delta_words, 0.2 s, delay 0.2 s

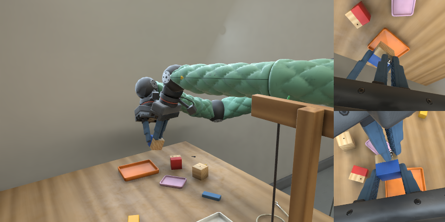R -60 342 897, 13 78 -61, -83 -25 -50, 39. L -46 318 865, -33 94 7, -56 -14 -82, 8. Camera 467, -1 26 97, 100 5 0

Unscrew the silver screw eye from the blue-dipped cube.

R right 3 down 1 tipnear 1 cw 4 close 10 L right 0 tipaway 16 ccw 43 tipright 3 close 8
